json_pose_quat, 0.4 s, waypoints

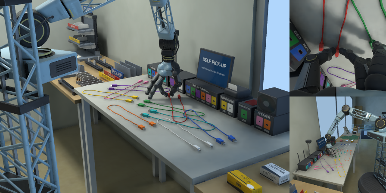R 751 -194 36, 5 5 -100, -72 69 0, 7, tips 0 -17 175, 30 108 169, 0 13 177, -30 108 169. Base. Camera -932 -1194 705, 78 53 -33, 55 -83 -4
{"arm": {"position": [0.751, -0.194, 0.036], "rotation": [0.030, -0.394, 0.918, 0.012], "gripper": 0.007, "thumb": [0.000, -0.017, 0.175], "index": [0.030, 0.108, 0.169], "middle": [0.000, 0.013, 0.177], "ring": [-0.030, 0.108, 0.169]}, "base": [0.000, 0.000, 0.000]}

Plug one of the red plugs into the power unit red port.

{"arm": {"position": [0.751, -0.194, 0.075], "gripper": 0.000, "thumb": [0.000, -0.002, 0.168], "index": [0.030, 0.098, 0.175], "middle": [0.000, -0.010, 0.166], "ring": [-0.030, 0.098, 0.175]}}
